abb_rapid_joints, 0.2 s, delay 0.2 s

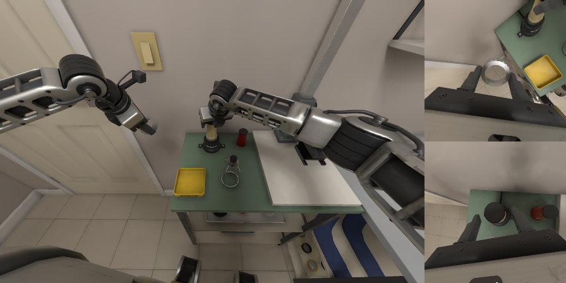R joints 78 0 -84 69 -125 67 44, 566 107 148, 47 25 -85, 47 -88 0, 66. L joints 62 75 -56 127 -112 82 11, 433 301 216, 47 0 -88, -55 -78 -29, 59. Torso joints 411. Base. Head 11 45. Camera 119 16 506, 69 14 -71, 20 -98 0
T_ROB_R: MoveAbsJ [77.7,0.4,-83.8,69.0,-125.4,67.0,43.9], vmax, fine, tool0;
T_ROB_R: g_MoveTo 66.4;
T_ROB_L: MoveAbsJ [62.2,75.0,-55.7,127.1,-112.1,81.7,10.8], vmax, fine, tool0;
T_ROB_L: g_MoveTo 58.6;
Set_torso [411.1];
Set_base [0.0,0.0,0.0];
Set_head [11.5,45.5];

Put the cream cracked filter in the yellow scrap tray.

T_ROB_R: MoveAbsJ [75.5,-3.4,-84.8,60.4,-126.0,62.2,40.5], vmax, fine, tool0;
T_ROB_L: g_MoveTo 44.3;
Set_head [11.5,45.3];
